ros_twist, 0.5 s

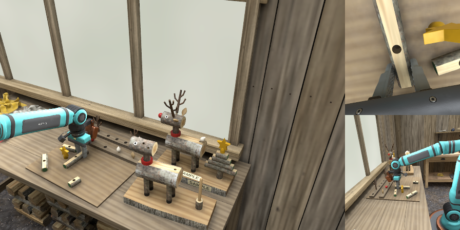R 556 16 28, 0 0 -100, -5 100 0, 29. Base. Camera -168 -979 930, 73 47 -50, 55 -84 1

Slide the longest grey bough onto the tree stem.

twist: {linear: {x: -0.065, y: -0.141, z: 0.148}, angular: {x: -0.06, y: -0.11, z: -0.27}}
gripper: {position: 0.025}
cmd_vel: {linear: {x: 0.000, y: 0.000}, angular: {z: 0.000}}
